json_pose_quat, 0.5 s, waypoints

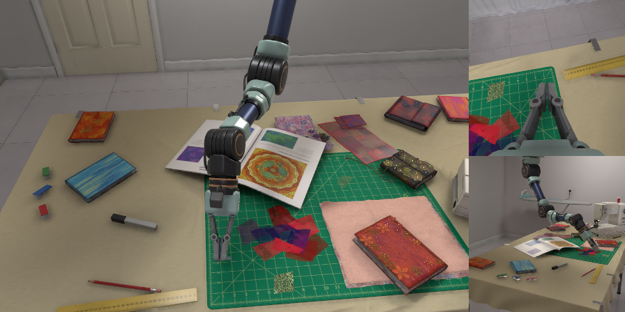R 620 -250 82, 68 -10 -73, -15 -99 0, 1. Camera 1079 -250 750, -76 5 -65, 8 100 -1
{"arm": {"position": [0.620, -0.250, 0.082], "rotation": [0.028, 0.928, -0.069, 0.366], "gripper": 0.001}}

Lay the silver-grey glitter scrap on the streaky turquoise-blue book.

{"arm": {"position": [0.485, -0.380, 0.108], "rotation": [0.076, 0.912, -0.198, 0.351], "gripper": 0.000}}
